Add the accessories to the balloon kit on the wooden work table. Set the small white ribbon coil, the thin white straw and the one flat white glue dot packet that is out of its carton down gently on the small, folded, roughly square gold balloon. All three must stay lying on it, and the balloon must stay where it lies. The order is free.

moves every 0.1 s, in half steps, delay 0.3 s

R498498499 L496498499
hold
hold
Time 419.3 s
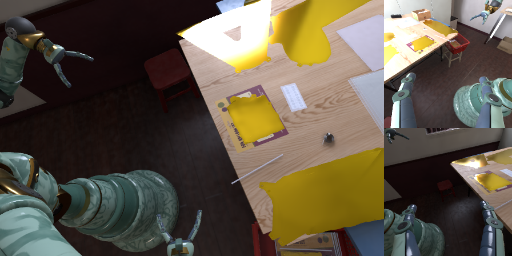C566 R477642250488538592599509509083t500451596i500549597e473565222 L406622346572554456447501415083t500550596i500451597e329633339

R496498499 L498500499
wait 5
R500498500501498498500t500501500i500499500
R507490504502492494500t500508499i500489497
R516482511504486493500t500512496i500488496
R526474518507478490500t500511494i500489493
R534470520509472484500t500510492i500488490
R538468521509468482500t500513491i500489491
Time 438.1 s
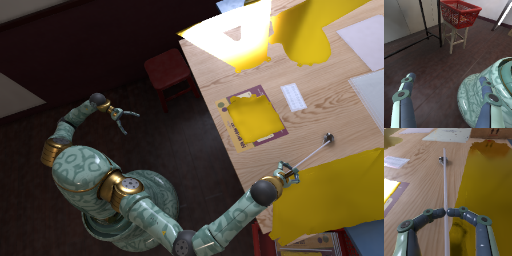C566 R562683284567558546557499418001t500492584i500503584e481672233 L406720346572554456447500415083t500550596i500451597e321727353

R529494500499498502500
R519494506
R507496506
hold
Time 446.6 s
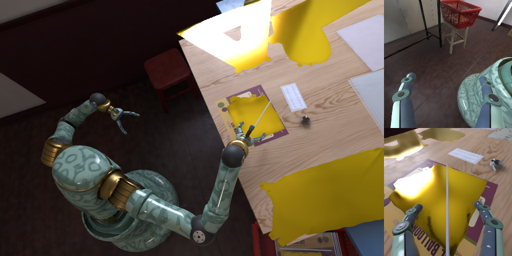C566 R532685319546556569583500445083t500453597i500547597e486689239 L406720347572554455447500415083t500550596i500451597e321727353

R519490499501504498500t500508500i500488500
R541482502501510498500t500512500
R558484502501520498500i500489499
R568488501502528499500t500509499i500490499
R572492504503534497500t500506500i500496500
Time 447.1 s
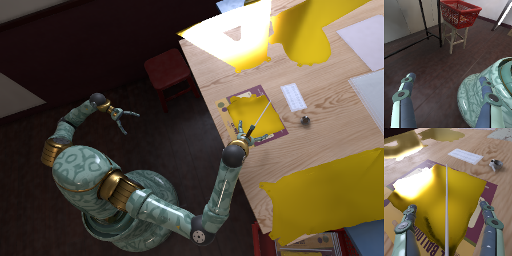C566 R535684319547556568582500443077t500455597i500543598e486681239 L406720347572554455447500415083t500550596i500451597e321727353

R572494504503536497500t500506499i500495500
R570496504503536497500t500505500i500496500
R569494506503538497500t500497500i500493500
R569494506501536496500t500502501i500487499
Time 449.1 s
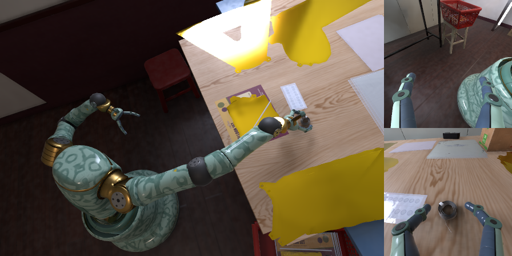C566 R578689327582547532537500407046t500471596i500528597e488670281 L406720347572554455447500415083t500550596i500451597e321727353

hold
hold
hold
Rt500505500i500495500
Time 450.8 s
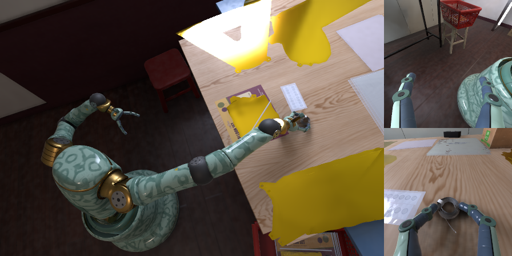C566 R578691327582546533537500407028t500481596i500519596e488671281 L406720347572554455447500415083t500550596i500451597e321727353

R482466491
hold
R494494498
hold
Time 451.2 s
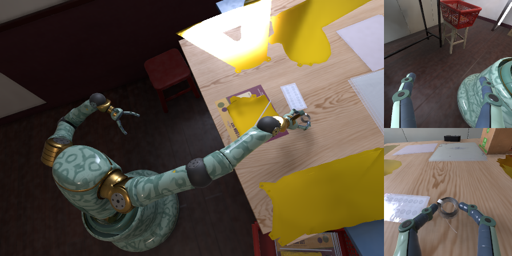C566 R576683326582546533537500407028t500481596i500519596e487665277 L406720347572554455447500415083t500550596i500451597e321727353

hold
hold
R471494498499498502500
R444492500498496506500
R417488499497494512500e487458438 L497498497502500499500
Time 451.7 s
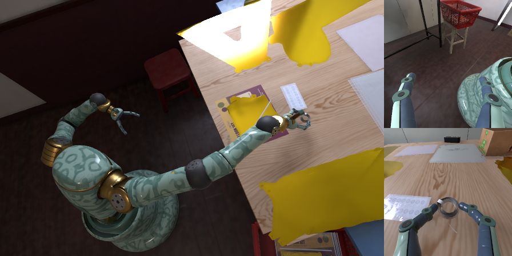C566 R576683326582546533537500407028t500481596i500519596e487665277 L406720347572554455447500415083t500550596i500451597e321727353

R402490501494492513500e484464435 L498498499
R406496500495492511500 L498498499500500500500
R423508500495494511500
R448526501
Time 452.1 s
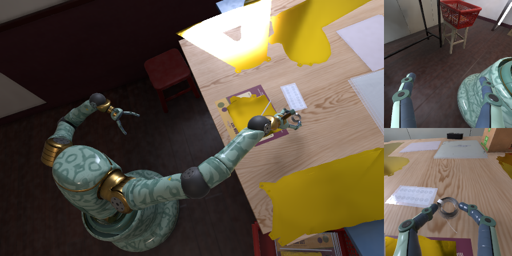C566 R563681326578551534540500408028t500481596i500519596e484656264 L406720346572554456447501415083t500550596i500451597e321727353

R468540501499498504500
R485538500
R494526498
R496512499
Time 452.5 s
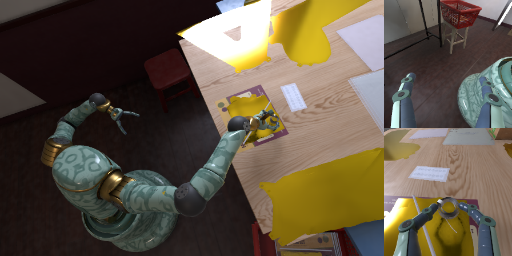C566 R549685327574557536543500410028t500481596i500519596e482654258 L406720346572554456447501415083t500550596i500451597e321727353

Rt500509498i500487497
Rt500503499i500495499
Rt500499500i500501500
Rt500497500i500503500
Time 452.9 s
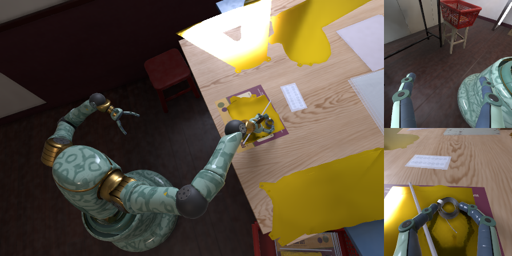C566 R548690327574557536544500410028t500481596i500519596e483655258 L406720346572554456447501415083t500550596i500451597e321727353

Rt500495500i500505500
Rt500493500i500506500
Rt500495500i500504500
Rt500498500
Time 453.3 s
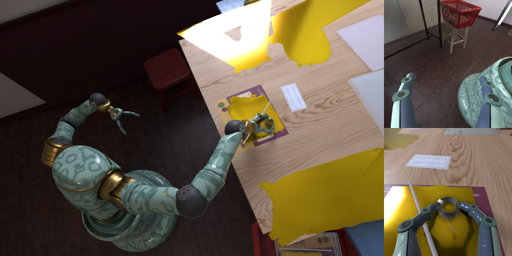C566 R548690327574558536544500410033t500479596i500522597e483655258 L406720346572554456447501415083t500550596i500451597e321727353

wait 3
R499498498
hold
R501498498
hold
hold
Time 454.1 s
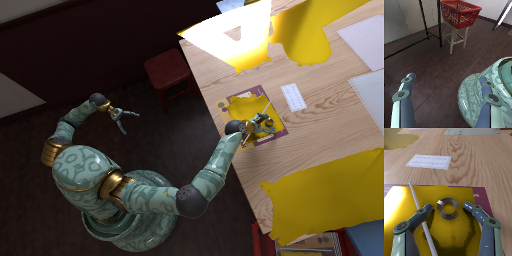C566 R548690327574558536544500410042t500473596i500526597e483655258 L406720346572554456447501415083t500550596i500451597e321727353

hold
R496472499
R501450502501500498500t500505500i500495500
R522450519502502492500
R545466538505504489500t500505500i500495500
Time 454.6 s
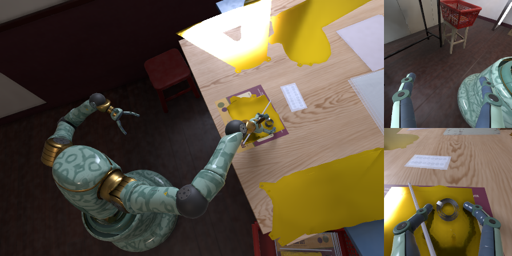C566 R548690327573558536544500410042t500473596i500526597e483654258 L406720346572554456447501415083t500550596i500451597e321727353

R563486556506504485500t500501500i500498500
R571500563508504481500t500506499i500491498
R563506556507504483500t500501500i500499500
R545504540506502487500t500505499i500493499
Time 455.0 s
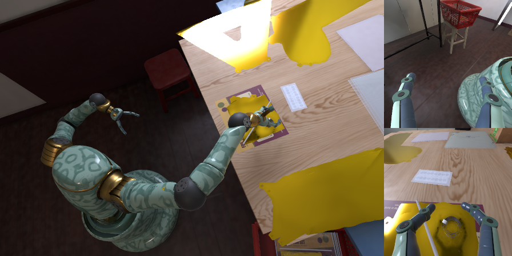C566 R555681333577552536542500409033t500478596i500522597e483654270 L406720347572554456447501415083t500550596i500451597e321727353

R521500521504502493500t500499501i500502501
hold
hold
hold
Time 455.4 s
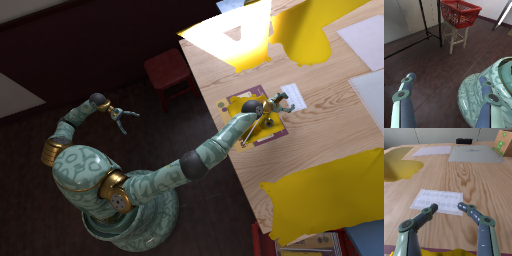C566 R567682344583543536540500408024t500482596i500517596e484663286 L406720347572554456447501415083t500550596i500451597e321727353

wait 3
R495500494
hold
hold
R496498499
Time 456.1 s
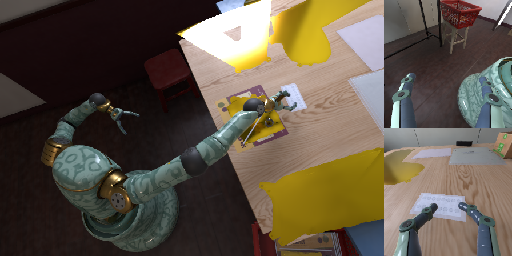C566 R567682344583542536540500408028t500480597i500519597e484663286 L406720346572554456447501415083t500550596i500451597e321727353

hold
R500506500
R510520503501500498500
R515530504
R513534504
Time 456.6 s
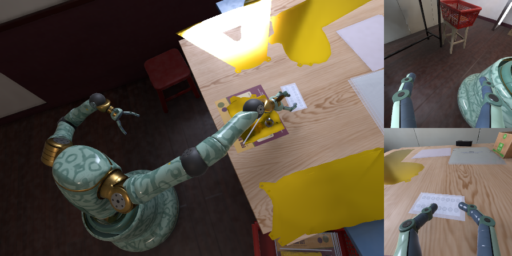C566 R568683344583542536540500408028t500480597i500519597e484663286 L406720346572554456447501415083t500550596i500451597e321727353

R506530500
R500522500
R496512499
hold
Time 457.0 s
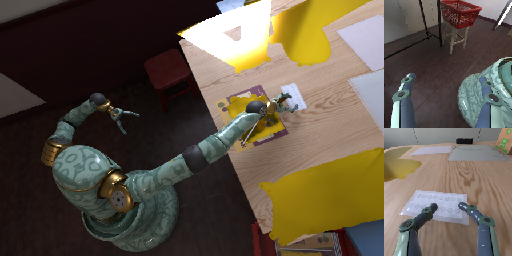C566 R571689345584542536540500408028t500480597i500519597e485670291 L406720347572554456447501415083t500550596i500451597e321727353

R499502483
R504502459497498503500
R508502436496496507500
R512502422495494509500t500500499
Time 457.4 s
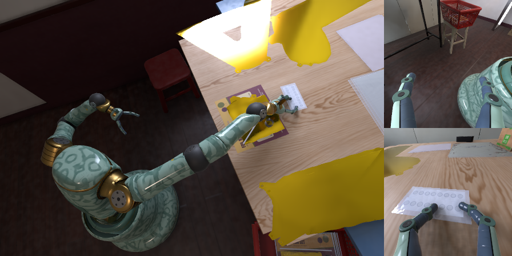C566 R571691345584541536540500408028t500481597i500519597e485670290 L406720346572554456447501415083t500550596i500451597e321727353

R514502417495494509500t500501499
R513502414495492509500
R513502414495492509500
R515502415495494509500
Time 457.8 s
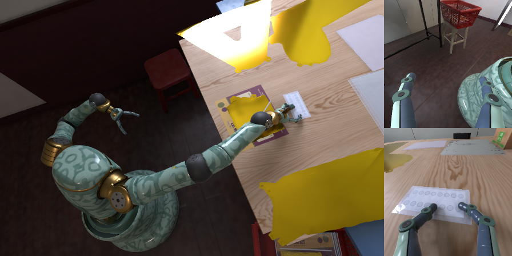C566 R574691332580546538543500410028t500479596i500519597e488668277 L406720346572554456447501415083t500550596i500451597e321727353

R515502415495494509500
R515502413495494509500
R508502421495494509500t500502500
R500502437496494507500i500502500
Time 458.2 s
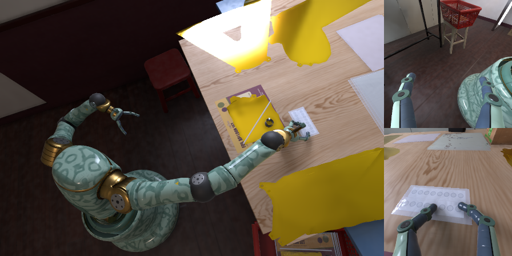C566 R577691315576552540547500412028t500480596i500519597e489670265 L406720346572554456447501415083t500550596i500451597e321727353

R488502455
R478502469
R476502483t500501501
hold
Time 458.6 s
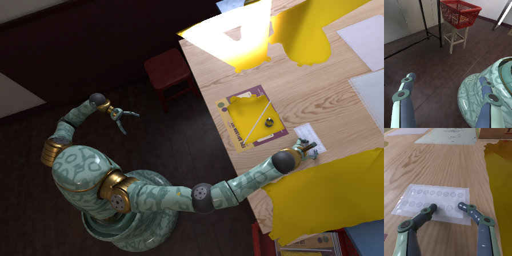C566 R579691301571556542551500414028t500480596i500519596e489672257 L406720346572554456447501415083t500550596i500451597e321727353

hold
hold
R497494497t500499500
R496486499i500499501
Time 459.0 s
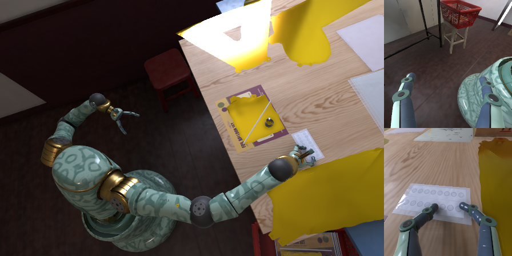C566 R576691298571556542551500414028t500482597i500521597e489673252 L406720346572554456447501415083t500550596i500451597e321727353

R498482501t500499500
R501484504i500499500
R506492508
R511498512
